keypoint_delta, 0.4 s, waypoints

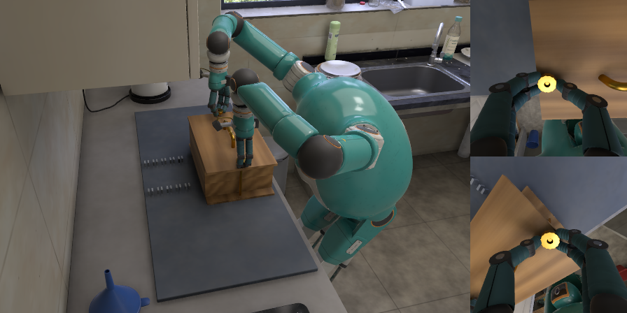R -43 677 1256, 0 100 -1, 43 1 90, 20, tips 0 -18 144, 12 19 146, -12 18 146. L 33 677 971, 0 100 0, -16 0 99, 20, tips 0 19 145, 12 -20 146, -12 -18 146. Base. Camera 828, 1 57 82, 100 -2 0

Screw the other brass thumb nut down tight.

R497500502492499531507499470t500521490i500484494m500484494 L500500500524500478477500520t500484493i500516494m500513495 B500500500
